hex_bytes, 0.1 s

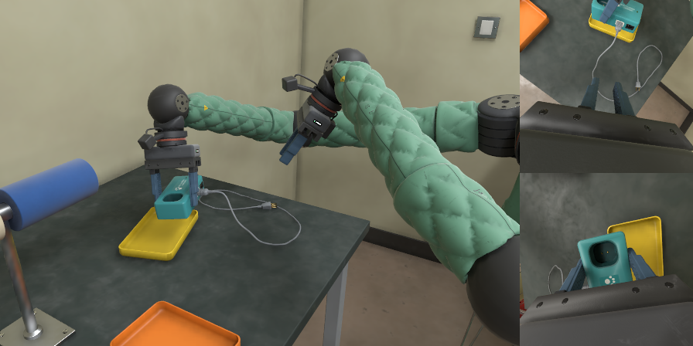R -181 441 821, 6 94 -33, -98 11 14, 70. L 56 338 836, -53 84 3, 6 0 100, 27. Camera 556, 0 41 91, 100 0 0

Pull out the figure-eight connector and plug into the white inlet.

7DF8BE86179E80B80A7557D87F27D38008007FFC1A
